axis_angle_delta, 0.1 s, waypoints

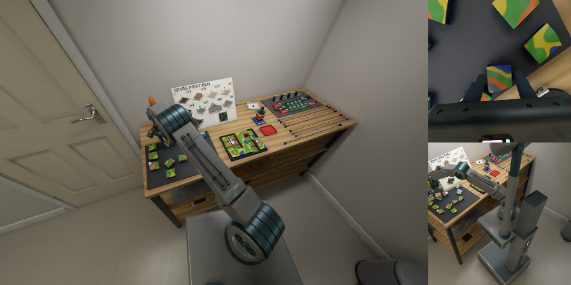R 636 312 41, 0 -1 -100, 47 88 -1, 55. Base. Camera 0 135 715, 64 -13 -75, -19 -98 0

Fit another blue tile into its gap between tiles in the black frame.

position: 0.0 0.0 -0.6; rotation: -0.01 -0.03 -1.00 0.5
base: 0.0 0.0 0.0
